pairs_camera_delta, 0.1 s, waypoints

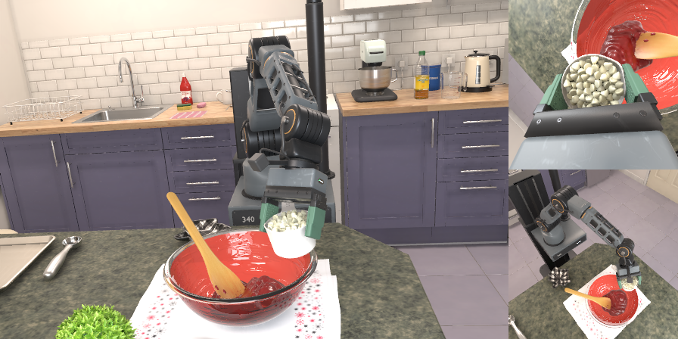R 62 104 836, -16 97 -20, -80 -1 59, 82. Camera 508, -8 -95 -29

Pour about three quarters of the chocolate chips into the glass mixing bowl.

position x=+1 y=-2 z=-2 rotation rx=+1.6 ry=+3.9 rz=-7.9 grip=-4
